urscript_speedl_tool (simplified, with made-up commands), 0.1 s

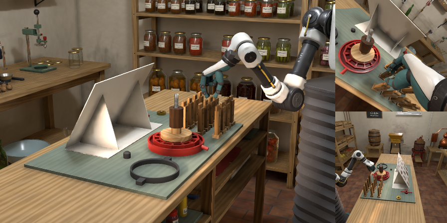R 168 449 1706, -2 100 -4, -94 0 34, 16, tips 15 31 124, 24 62 126, 6 62 125, -10 40 66, -21 39 59. Base. Camera 639, 0 29 96, 100 0 0

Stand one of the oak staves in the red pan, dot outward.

speedl(in_tool([-0.063, -0.034, 0.051, -0.07, -0.08, 0.26]), a=5)
rq_move(214)
set_thumb([0.000, 0.000, 0.000])
set_index([0.000, 0.000, 0.000])
set_middle([0.000, 0.000, 0.000])
set_ring([0.000, 0.000, 0.000])
set_little([0.000, 0.000, 0.000])
set_base([0.000, 0.000, 0.00])
